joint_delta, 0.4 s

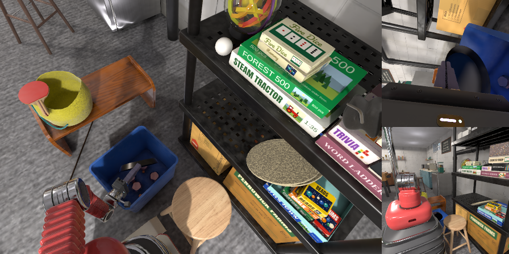R joints -75 111 71 -127 84 89, 368 474 397, 92 38 -13, -10 -9 -99, 2. Camera 289 22 1567, 34 35 -87, 78 -62 6

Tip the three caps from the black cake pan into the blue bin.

R499503494503503503498
